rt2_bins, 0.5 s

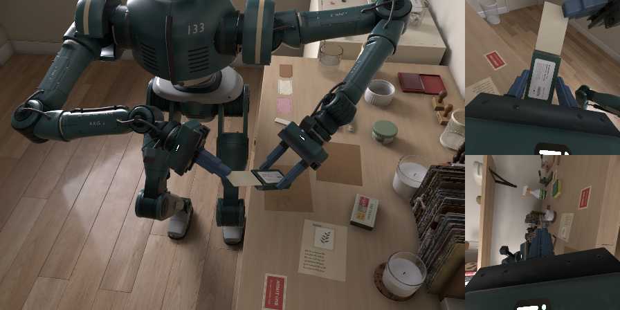R 448 172 210, 42 87 -25, 31 -40 -86, 0. L 390 276 146, 52 -63 -57, -77 -63 0, 53. Camera 988 262 830, -69 -9 -72, -12 99 -1

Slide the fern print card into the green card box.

0 124 133 122 119 123 128 254 128 128 128 128 128 128 145
